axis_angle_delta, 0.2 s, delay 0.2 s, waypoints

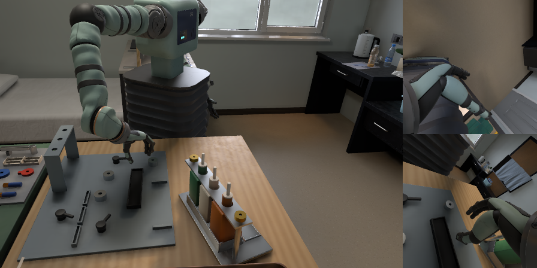R 191 -577 982, 3 12 -99, 40 91 12, 46, tips 13 10 104, 20 69 105, 5 69 105. L 145 240 812, 82 -57 -10, -7 -27 96, 81, tips 13 10 103, 18 -89 104, 3 -90 105. Base. Camera 641 -1196 1469, -33 82 -47, 92 40 4

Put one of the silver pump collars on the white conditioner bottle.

right position: -5.9 -1.5 -1.9; rotation: -0.24 -0.02 0.97 25.7; thumb: 0.0 0.0 0.0; index: 0.0 0.0 0.0
left position: 0.0 0.0 0.0; rotation: -0.43 0.18 -0.89 0.3
base: 0.0 0.0 0.0
